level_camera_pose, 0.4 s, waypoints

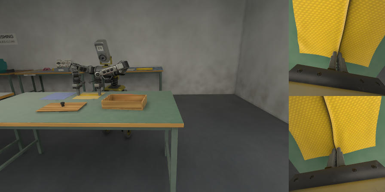R -694 416 1553, 0 100 0, -9 0 -100, 3. L -469 416 1533, 0 100 -1, 8 1 100, 4. Base. Camera 1230, -1 28 96, 100 3 0
R327604638500600500491500400003 L383604633500600499508501600004 B500500500

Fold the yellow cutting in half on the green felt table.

R326600636500600497491497400005 L383600631500600497509503600000
